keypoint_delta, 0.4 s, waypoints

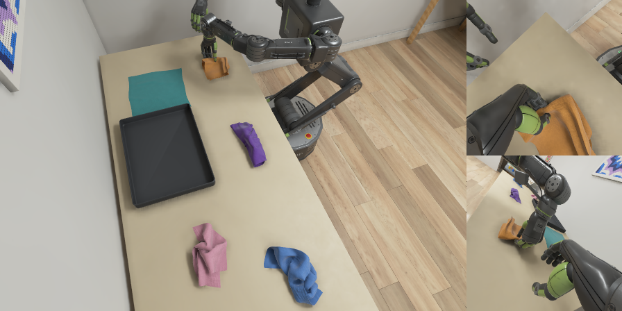R -160 950 1398, -3 96 -26, -19 -26 -95, 49, tips 15 15 125, 21 79 126, 4 79 125, -13 79 122, -28 81 109. L -96 1030 1238, 16 88 -45, 30 -48 -83, 1, tips 16 -44 121, 21 -60 125, 4 -59 124, -12 -56 122, -28 -58 109. Base. Camera 1835, 0 85 52, 100 0 0

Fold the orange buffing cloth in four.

R500500500500499496501501504t500500500i500500500m500499500r500500500l500500500 L498503508499501502502497494t501490496i500509497m500503499r500500500l500499500 B500500500
